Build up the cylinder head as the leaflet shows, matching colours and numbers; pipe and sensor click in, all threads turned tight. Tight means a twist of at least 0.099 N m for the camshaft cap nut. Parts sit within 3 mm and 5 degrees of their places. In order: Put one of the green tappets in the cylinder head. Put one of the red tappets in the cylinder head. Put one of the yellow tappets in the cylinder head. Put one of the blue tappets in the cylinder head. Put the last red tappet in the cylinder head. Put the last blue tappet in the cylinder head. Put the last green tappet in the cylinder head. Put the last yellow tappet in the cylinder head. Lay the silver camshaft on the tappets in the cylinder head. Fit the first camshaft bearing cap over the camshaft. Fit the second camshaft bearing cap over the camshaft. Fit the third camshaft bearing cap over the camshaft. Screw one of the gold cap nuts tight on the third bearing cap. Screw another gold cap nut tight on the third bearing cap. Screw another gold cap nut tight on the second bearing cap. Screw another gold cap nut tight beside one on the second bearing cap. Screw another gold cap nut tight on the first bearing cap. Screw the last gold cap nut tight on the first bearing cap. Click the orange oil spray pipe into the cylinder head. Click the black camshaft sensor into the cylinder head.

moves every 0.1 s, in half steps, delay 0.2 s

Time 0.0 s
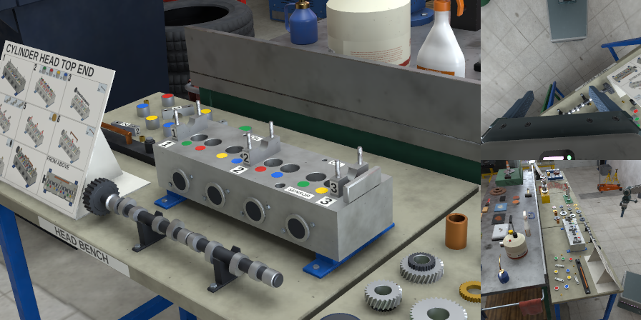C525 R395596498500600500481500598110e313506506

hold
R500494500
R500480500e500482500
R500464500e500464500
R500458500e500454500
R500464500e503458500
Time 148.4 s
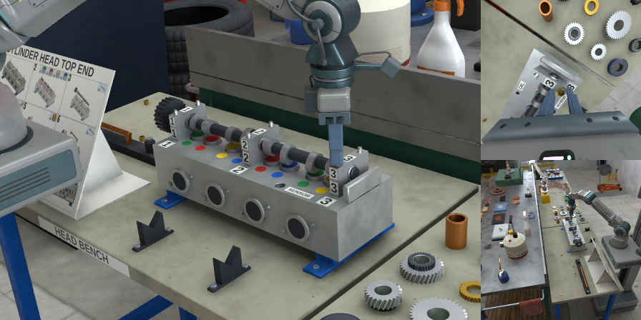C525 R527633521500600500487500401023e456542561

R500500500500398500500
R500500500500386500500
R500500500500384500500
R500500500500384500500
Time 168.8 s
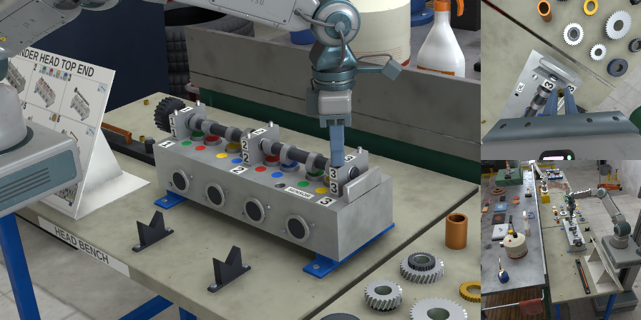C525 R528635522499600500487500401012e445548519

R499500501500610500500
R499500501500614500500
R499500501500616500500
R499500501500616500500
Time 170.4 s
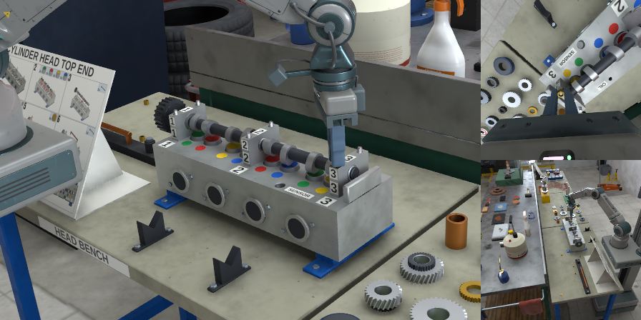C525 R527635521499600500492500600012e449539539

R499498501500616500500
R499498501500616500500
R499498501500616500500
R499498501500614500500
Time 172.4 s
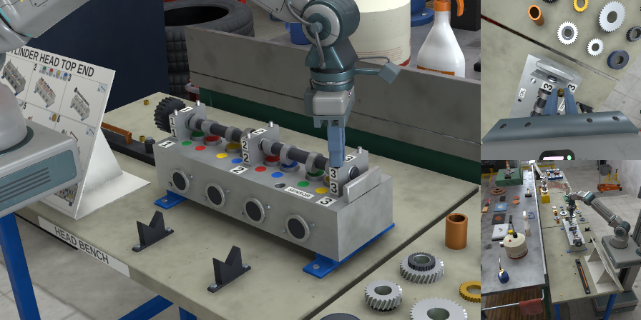C525 R528634521501600499473499404013e456543563

hold
R499500499
hold
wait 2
R494468511500488500507e484474501
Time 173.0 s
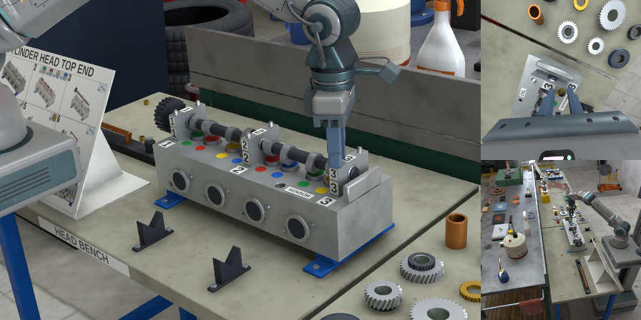C525 R528634521500600500472500404026e456544563

R487440529500474500500
R473436562500450500500
R464460590500426500500
R459484605500412500500
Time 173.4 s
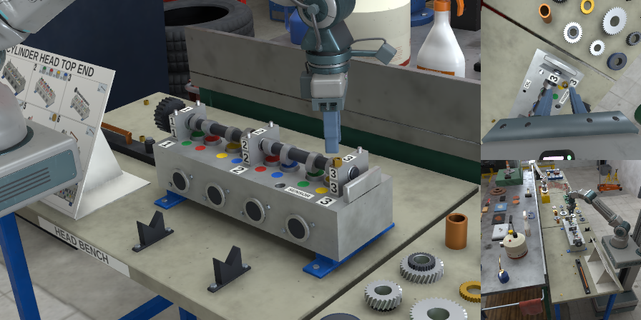C525 R526627525501600500484500401033e454539564

R455500606500410500500
R455514606499410501500
R458522606499410501500
R459530605501412501500
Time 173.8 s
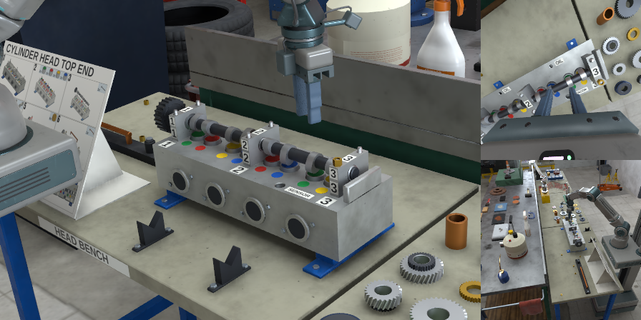C525 R518624547501600500545499411033e444526572

R458532604501412501500
R456536602500412500500e483486514
R456538602500414500500
R458540601501414501500
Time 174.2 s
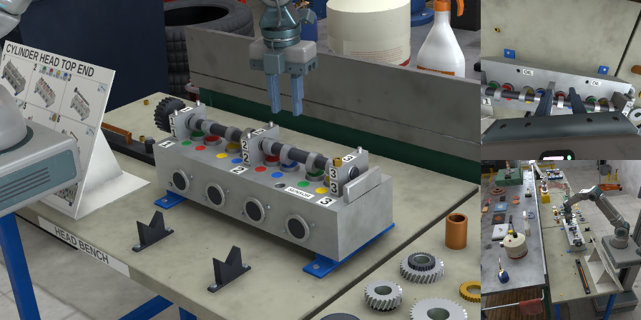C525 R509630569500600500590500456033e438521578

R459544599501414501500
R459548599500416500500
R459548599500418500500
R459550597500418500500
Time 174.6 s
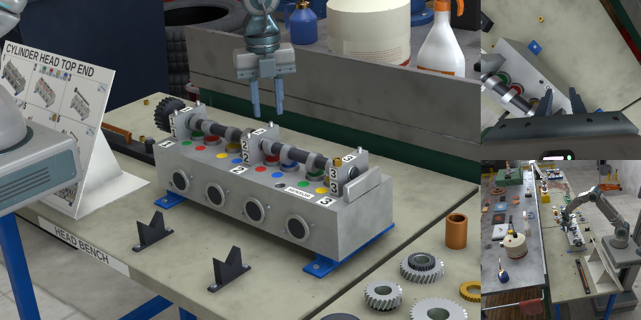C525 R501639590500600500598500518033e437521582

R461554595501418501500
R461556595501420501500
R462560594500422500500
R462564588500426500500e523542536
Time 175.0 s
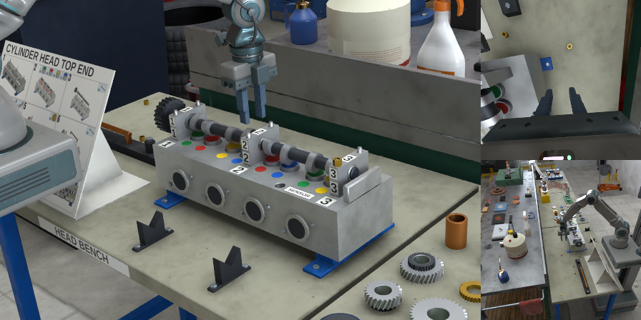C525 R493650611499600500571501570033e439525589

R465568580500432500500
R477566555501454499500
R488558531501476499500
R496534510501490501500
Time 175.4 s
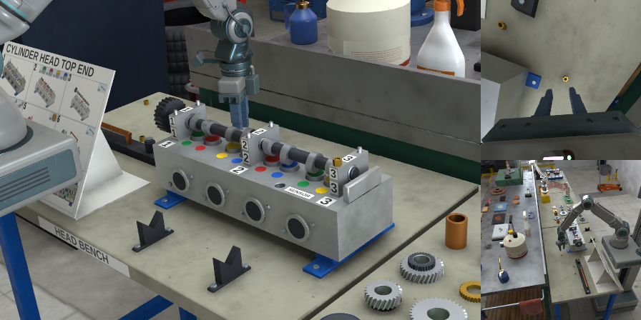C525 R486664629499600499527501596033e443533597

R500512500
hold
hold
R500500500
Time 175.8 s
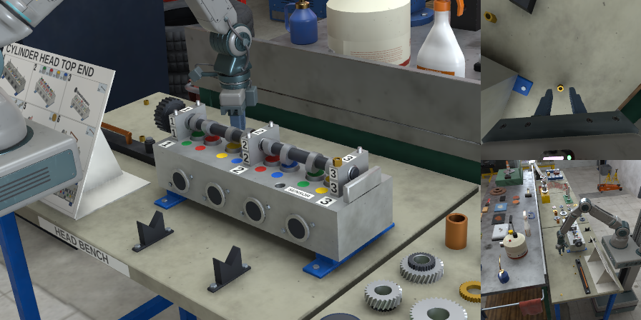C525 R486670631499600500520501598033e446539600

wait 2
R501516499500498497500
R503530497500496497500
R501534499499496499500
R500526500
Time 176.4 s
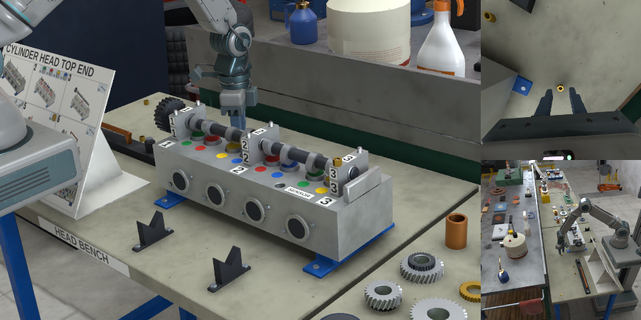C525 R486670631499600500520500598033e447540600

R499516501
hold
hold
hold
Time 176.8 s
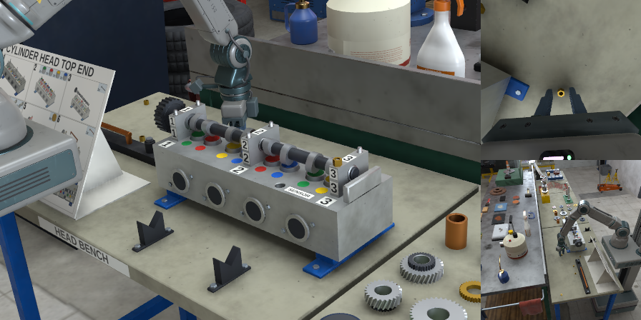C525 R486677631500600499518501598033e448544602

hold
R500498500500500500476
hold
hold
hold
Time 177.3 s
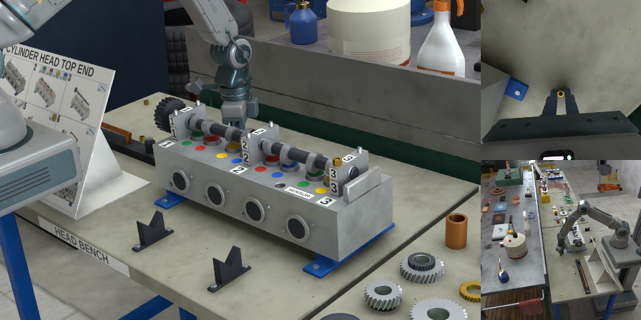C525 R486677631500600499518501598012e448544602

hold
R500500500500500500495
R500500500500500500504
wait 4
R503472494500494500500
R507444485500486500500
R521430461500462500500
R536434436500438500500
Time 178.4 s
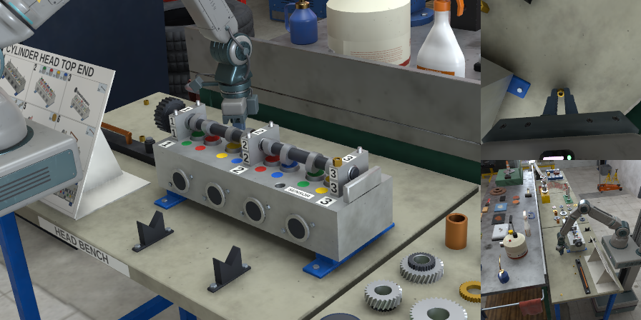C525 R486675630500600499516501599012e448542601

R546438421500424500500
R549444415499418501500
R548448414499414501500e511488396
R550452414499414501500e508494396
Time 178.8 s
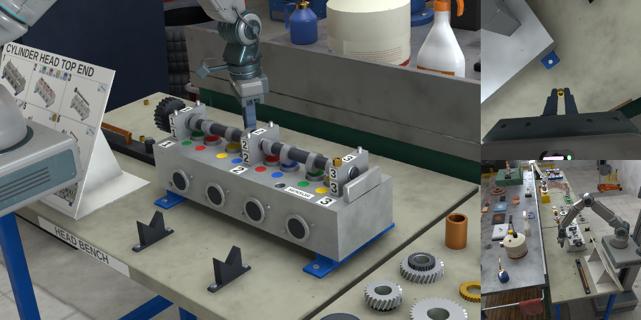C525 R493660616501600499471501596012e447534586

R550452411500414500500
R549454412500412500500
R550456411500410500500
R550458411499410501500
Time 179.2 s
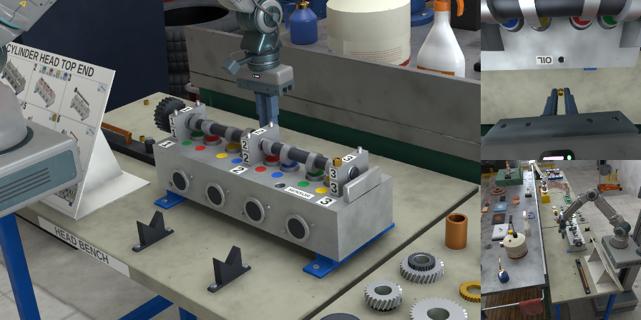C525 R503649598500600499420500560012e448532565

R552460409499410501500
R550462411500410500500
R552462409500410500500
R552462409500408500500e500532431
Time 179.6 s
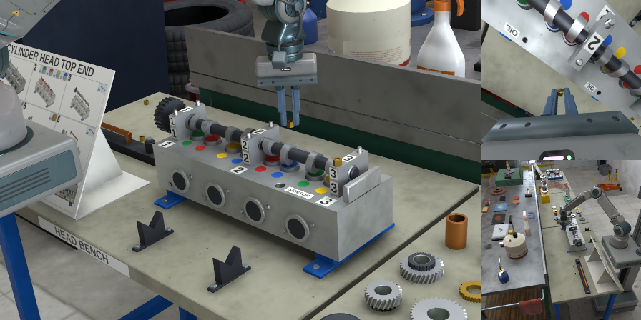C525 R512642582499600499400499508012e448534548

R552464409500408500500e502536435
R550468408500408500500e504540444
R552470407500408500500
R552474407500406500500
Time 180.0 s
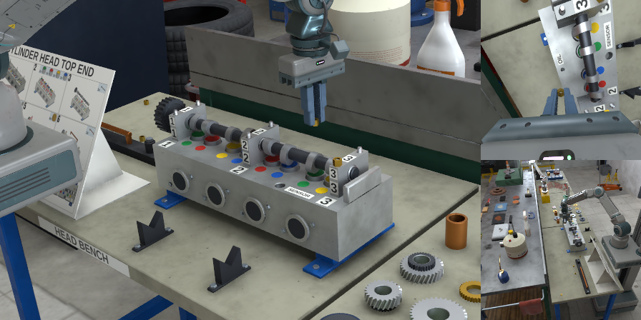C525 R523633560499600500421499438012e447540533

R553478408499406499500
R550488411499410499500
R539506433500432500500
R522522457500456500500
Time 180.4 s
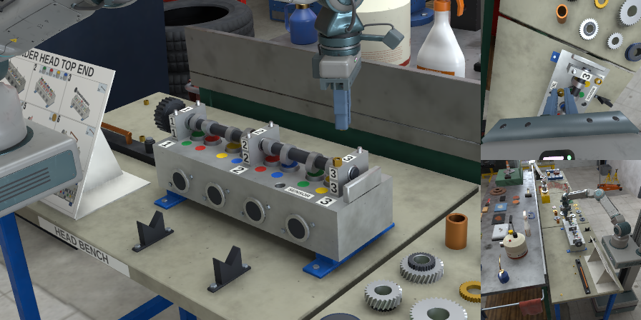C525 R534628540499600500476500403012e449549525

R510518482499478499500
hold
hold
hold
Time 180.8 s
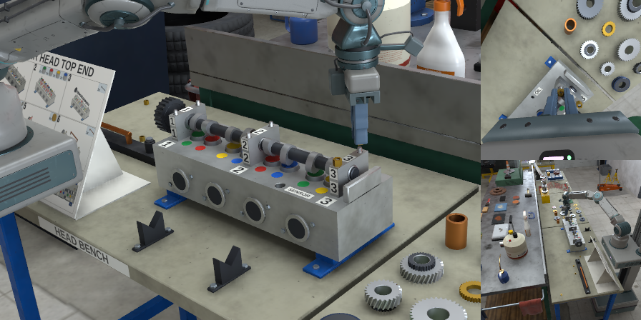C525 R538631532500600500504500400012e452557523

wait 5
R500504500501500501500
R499508501
R499512501
R499512501
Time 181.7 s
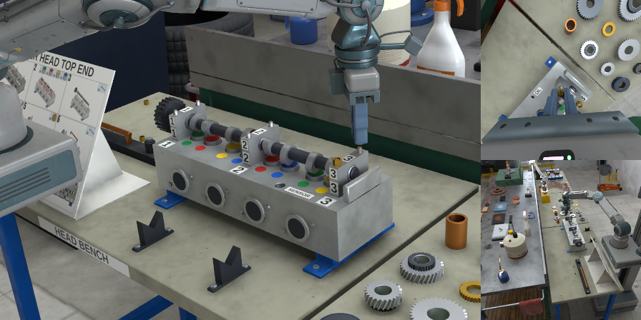C525 R538631532500600500504500400012e452557523

R500510500
R500508500
hold
hold
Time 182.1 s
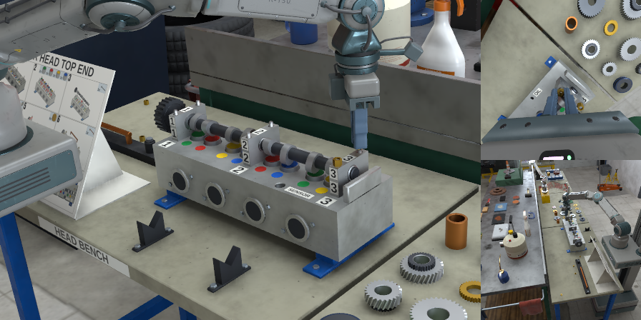C525 R538633532499600500504500400012e452558523

R501502501500546500500e501502501
R501502501500592500500
R501502501500614500500
R501502501500616500500
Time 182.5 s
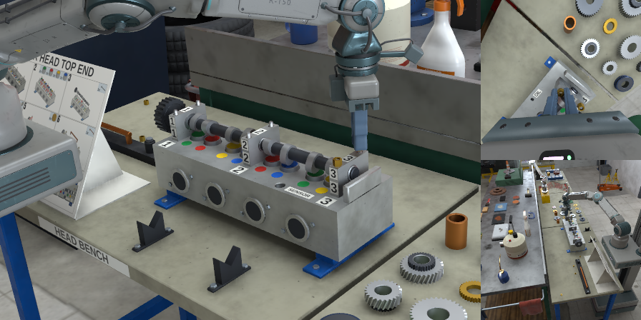C525 R538633532499600500493500400012e453559523

R501502501500616500500
R501502501500616500500e501488513
R501502501500616500500
R501502501500616500500
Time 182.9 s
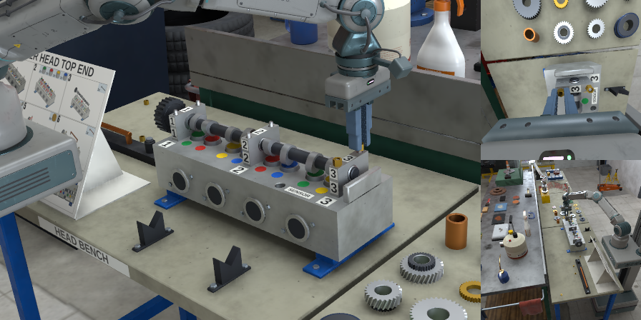C525 R538633532499600500422500438012e453556526

R501502501500616500500
R501502501500616500500
R501502501500616500500e502492514
R501502501500616500500
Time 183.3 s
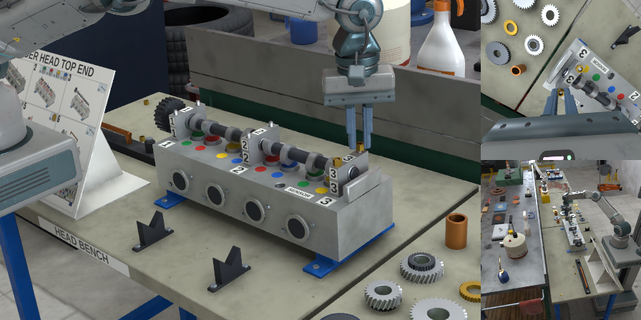C525 R538633532500600500401500517012e453553529

R501502501500616500500
R501502501500614500500
R501502501500614500500
R501502501500616500500
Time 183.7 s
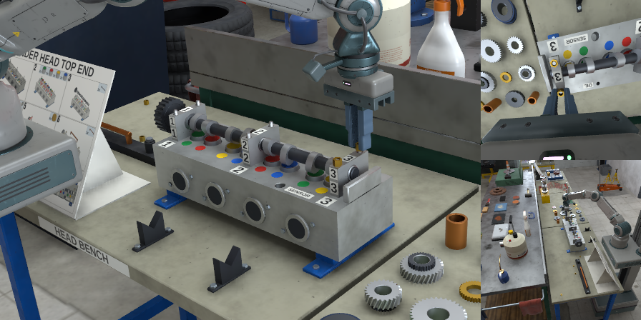C525 R538634532500600500447500585012e454550533

R501500501500616500500
R501500501500616500500e502494517
R501500501500616500500
R501500501500616500500
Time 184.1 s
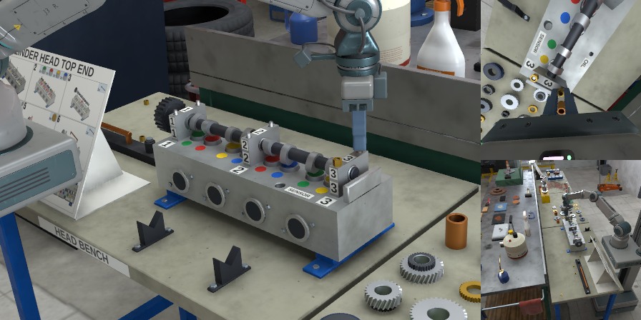C525 R538633532500600499527501596012e455548538

R501500501500616500500
R501500501499616499500
R500500500499616499500
R500500500500616500500e502500517
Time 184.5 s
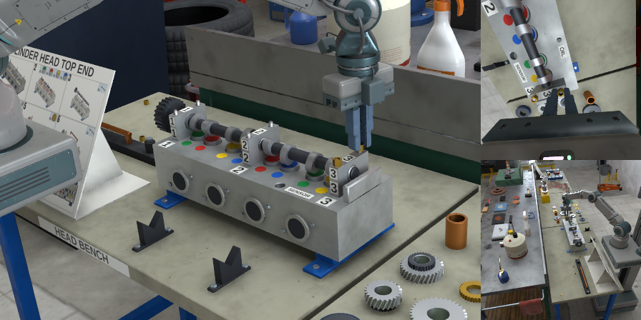C525 R538633532499600499590501545012e456547543

R501500501500616500500
R501500501500616500500
R501500501499614499500
R501500501499614499500
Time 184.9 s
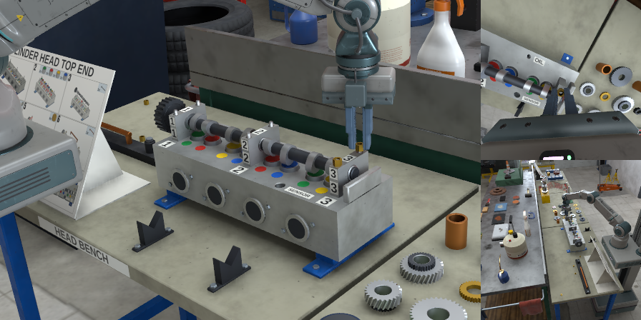C525 R538633532499600499593501463012e456547547

R501500501500616500500
R501500501500608500500
R501500501499570499500
hold
